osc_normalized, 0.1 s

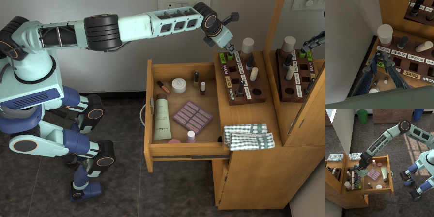R 756 -82 840, 49 17 -86, 31 -95 -1, 17. Base. Camera 282 -912 1817, 12 55 -83, 95 -30 -6

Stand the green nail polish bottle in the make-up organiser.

[0.001, 0.000, 0.003, 0.001, -0.004, 0.000, 0.56, 0.000, 0.000, 0.000]
